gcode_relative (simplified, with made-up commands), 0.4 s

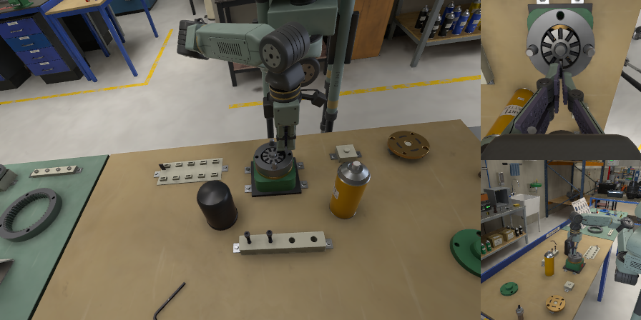R 590 -8 144, 0 0 -100, -98 -20 0, 3. Base. Camera 1030 45 600, -61 -26 -75, -22 96 -15

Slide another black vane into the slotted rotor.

G91 G1 X-0.2 Y-0.6 Z-4.8 A0.0 B0.0 C0.0 S0.0
